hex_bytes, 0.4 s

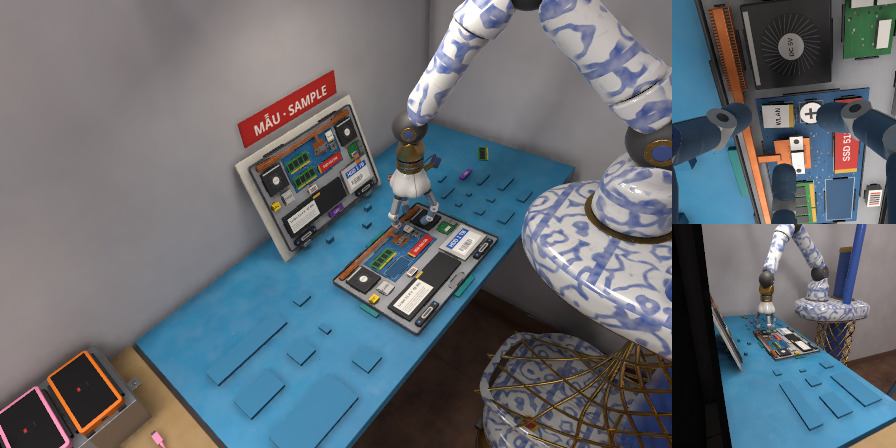R 96 722 800, 0 100 0, 20 0 -98, 49, tips 0 -32 147, 28 16 146, -28 16 147. Base. Camera 775, -8 67 74, 99 12 0

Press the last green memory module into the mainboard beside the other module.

A4D5F57DB7E680BBD6A85800800800800800800800800800800800800
